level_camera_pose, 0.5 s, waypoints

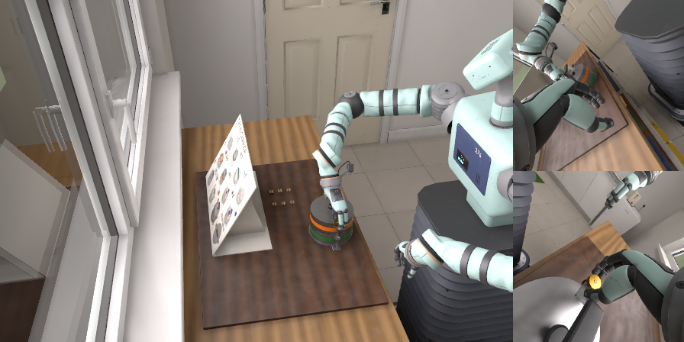R 207 1027 1078, 0 100 1, 20 1 -98, 28, tips 13 19 104, 20 60 105, 5 60 105. L 351 989 853, 0 100 0, 23 0 -97, 30, tips 13 -18 105, 20 -60 105, 5 -61 105. Base. Camera 1954, -3 61 80, 100 4 0
R552757519500600501520501402028t500500500i500500500m500500500 L588747463500600500523500403030t500500500i500500500m500500500 B500500500

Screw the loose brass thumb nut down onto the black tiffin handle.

R552757519500600500584500445020t500503500i499498500m500497500
